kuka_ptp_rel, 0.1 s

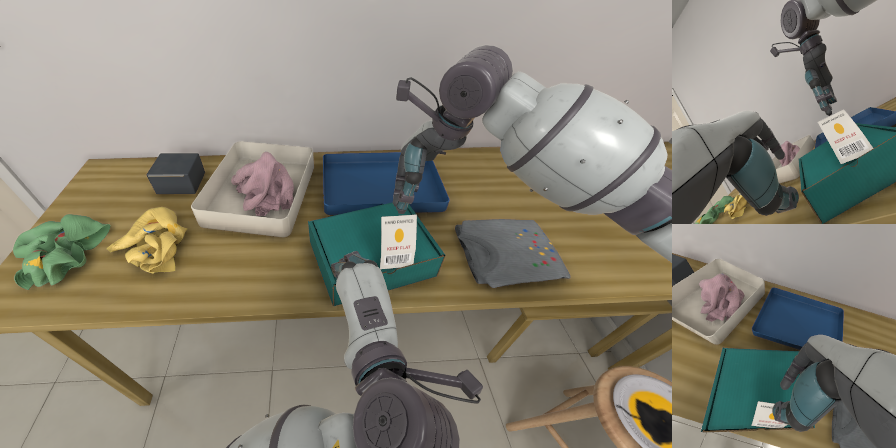R joints 80 47 -49 108 70 -95 64, 677 -178 1000, -41 30 -86, 88 -12 -46, 11, tips 21 36 153, 23 80 154, 8 54 93. L joints 38 12 -66 135 -58 -99 54, 504 -57 963, 63 13 -76, -75 -16 -65, 32, tips 21 -22 153, 21 -94 154, 9 -54 93. Torso joints 472. Base. Head -5 46. Camera 201 -6 1434, 70 -6 -72, -8 -100 0

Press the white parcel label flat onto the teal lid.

R: GRIP(11.6)
L: GRIP(32.6)
